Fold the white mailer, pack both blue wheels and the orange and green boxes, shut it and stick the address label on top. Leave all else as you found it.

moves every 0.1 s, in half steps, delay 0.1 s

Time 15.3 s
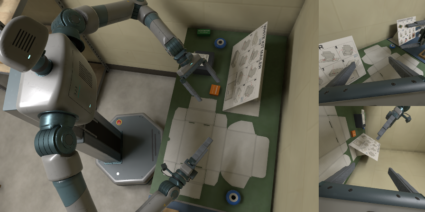C568 R505804316566518573521402505128e399764213 L511806379556556439434487426128e423772490

R523552499534552566500 L524564483513482495500
R521550495535552564500 L527562487514480498500e504550436
R519550491535552564500 L530558489514480500500
R519550487535554562500 L530558492515478503500
R519550484535554562500 L532556496516478509500
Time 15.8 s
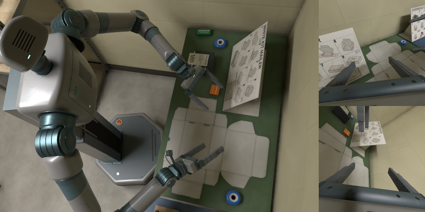C568 R511816314577539551561430462128e391786229 L518821375565560454445497417128e423786475

R517552480535556562500 L530554499515476513500
R516550477535556562500 L531554505516476516500
R515552476535558562500 L528552505515476520500
R513552475535560562500 L524550507514478525500
R512552477535562562500 L520548507513478529500
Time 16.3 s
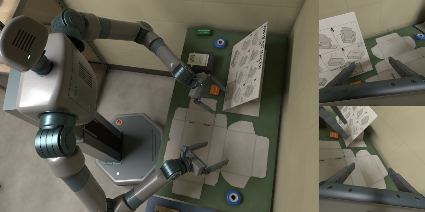C568 R514828309571562533558475422128e392799247 L524833376563572473460500408128e429790461

R507550480535564562500 L513546507514480532500
R502550484533564560500 L505542506514482535500
R497546490532564562500 L497536505514484539500
R491542496530562561500 L490528503511486543500
R488534503525556557500 L486518500508488540500
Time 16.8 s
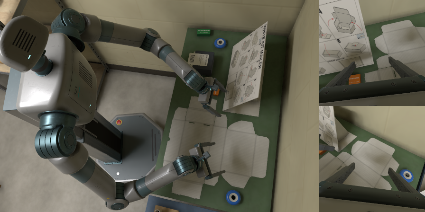C568 R515838306553581524522514403128e400805261 L526842377547587487471501404128e437788451

R484526508522550552500 L482512497506490536500
R485516511515538540500 L482506497506494529500
R486510510512528531500 L484502498505496521500
R490504507507516517500 L488498499503498512500
hold
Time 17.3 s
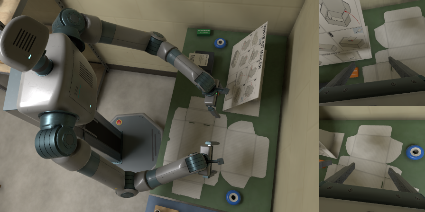C568 R513843307532592524484530406128e410806273 L523844376527596494477500403128e445784441

L497498500
hold
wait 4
R497496500 L496496502
hold
hold
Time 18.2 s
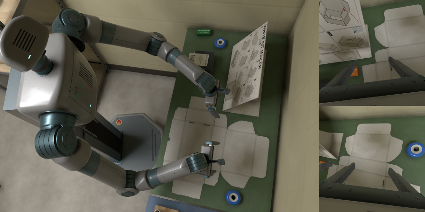C568 R513843308531592524482530406128e412806275 L523844376525597494477500403128e446784440

hold
R497508500500500500460 L497506500500500500460
R497516500500500500460 L497516500500500500460
R497524500500500500460 L497522500500500500460
R499524502500500500460 L499524502500500500460
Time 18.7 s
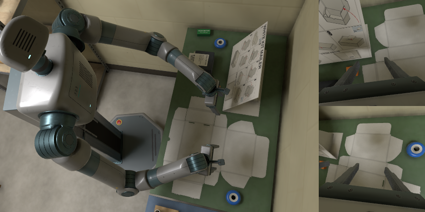C568 R512844307531592524482530406088e411806275 L523845376525597494477500403088e445784440

R499526502500500500460 L500524500500500500460
R499526502500500500460 L499526502500500500460e501502496
R500526500498500499467 L497524500498500499470
R498526499 L499524502
R497526500 L499524502
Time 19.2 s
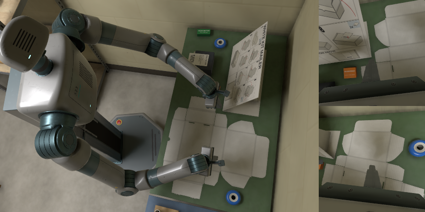C568 R513850308531592524482530406000e410807275 L523851376525597494477500403000e445785439

R497526500 L498524499500500500500
R497530500 L497526500
R497536500 L497530500
R499540502 L499532502
R499540502 L499532502
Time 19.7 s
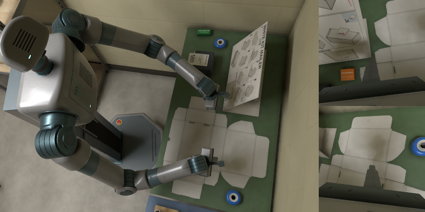C568 R513857307531592523482530406000e409807276 L523857376525597494477500403000e443786438

R499536502 L499532502
R497532500 L497530500
R497530500 L497522500
R497528500 L497510500
R499518502
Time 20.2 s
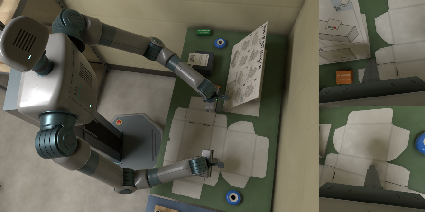C568 R513865308531592523482530406000e408808277 L523864376525597494477500403000e442788436

hold
hold
hold
R497514500
hold
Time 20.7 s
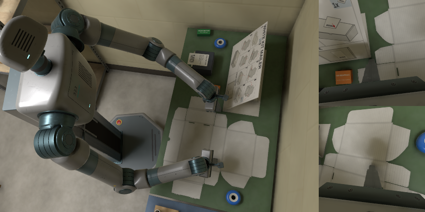C568 R513866308531592523482530406000e408808277 L523864376525597494477500403000e442788436

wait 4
L500508500
L500516500
L500516500
L500508497
L498500489
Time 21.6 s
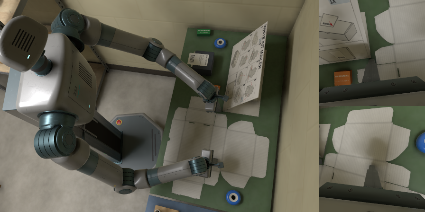C568 R513866308531592523482530406000e408808277 L523866376525597494477500403000e442788435

L496500482
L496500482
L497498490
L497488493494500501500
L497476493490502503500
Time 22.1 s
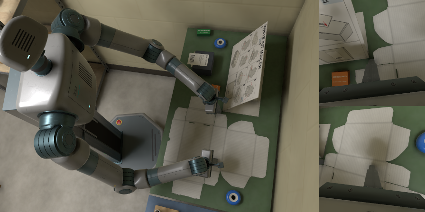C568 R513866308531592523482530406000e408808277 L523866374525597495477500403000e442789433

L497464490486502502500
L496458485483504503500
L493454478479502505500
L493450468477504505500
L490448456474504506500e504492515
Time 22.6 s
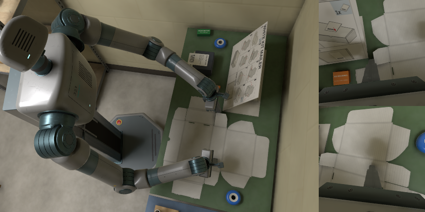C568 R513866308531592523482530406000e408808277 L522859373523596484476490403000e442788438

L488450445474504506500
L484458432479502505500
L483470421
L480486414
L481502413
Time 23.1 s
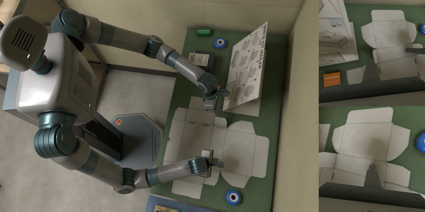C568 R513866308531592523482530406000e408808277 L520850362519594471475476406000e443787437

L482522418
L484538427
L486552441
L488560455
L492560470
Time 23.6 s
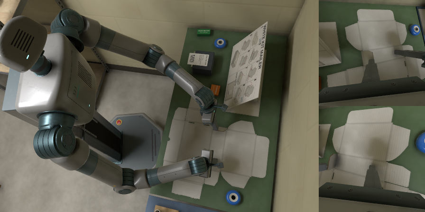C568 R513866308532592524482530406000e408808277 L516853345519593469474474407000e443789425

L494546474
L494536484
L497526490
L498514496
R498508499 L499502502
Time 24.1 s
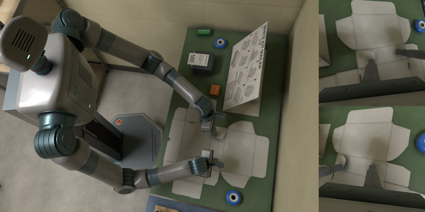C568 R513866308531592524482530406000e408808277 L515863340519594470475475406000e441790419

R495478487496502502500 L501478508
R492448467492502501500 L502456518
R484444427483504503500 L506438533
R475460394475504504500 L506430546
R468486369468504507500 L509424553
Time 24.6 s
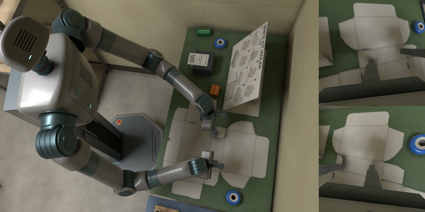C568 R511860300530594518480524405000e407807272 L516857343519594470475475406000e442790424

R467500364465504507500 L510420544e521476547
R471520376468504507500 L515438503496502502500
R476536397474504506500 L519466457493502503500
R483532434 L517516436490502503500
R492518467492500501500 L512558445
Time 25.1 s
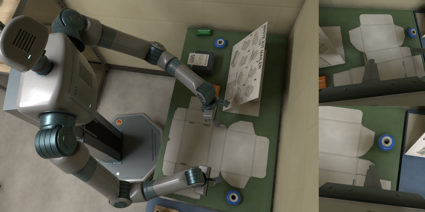C568 R505862276526597497477503403000e404804262 L518845347518593468474473407000e445786428

L507592470
L501604488
L499588502498500499500
R498496503 L498562503
L496540502
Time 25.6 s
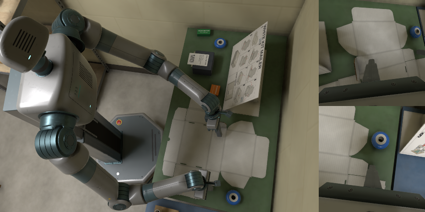C568 R504864272525597494477500403000e403804261 L520861339517592466474470408000e444788417

L497530500
L496520502
hold
hold
hold
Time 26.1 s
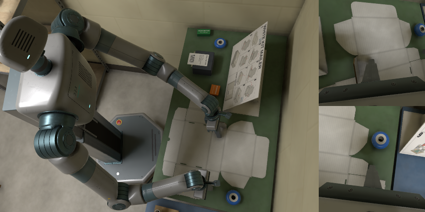C568 R504864272525597494477500403000e403804261 L520866339518592465474470408000e443788415

hold
hold
R502500501
hold
hold
R499498502
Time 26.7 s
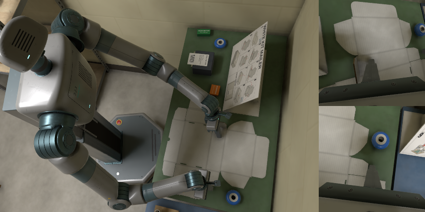C568 R504864272525597494477500403000e404804261 L520866339517592465474470408000e443788415

hold
R499498502
hold
R499504502
R499512502
R499516502
hold
R501504506
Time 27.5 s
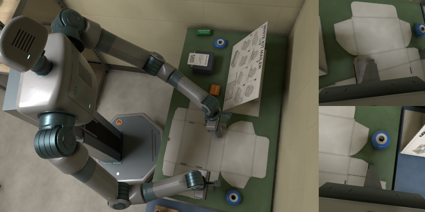C568 R504866272525597494477500403000e404804261 L520866339517592465474470408000e443788415

R503500517
R505498521
R503498517
R502492511503500500500
R502482511508500499500
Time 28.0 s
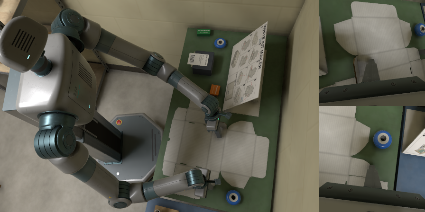C568 R505867273525597493477499403000e404804263 L520866339517592465474470408000e443788415

R502470514512498497500
R503460517518498496500
R504456522521496495500
R506450529523496495500
R508450540526496494500
